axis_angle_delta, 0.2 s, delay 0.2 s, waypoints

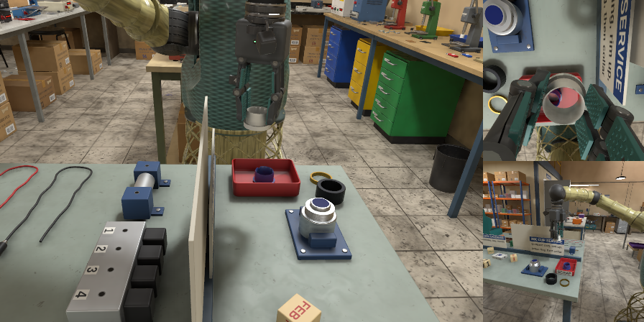R 701 13 1061, -1 -1 -100, -33 -94 1, 40. Base. Camera 1298 -52 1270, -88 6 -46, 5 100 4

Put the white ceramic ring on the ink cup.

position: 5.9 6.6 -4.1; rotation: 0.02 -0.03 1.00 12.2; gripper: 3.5
base: 0.1 0.0 0.0
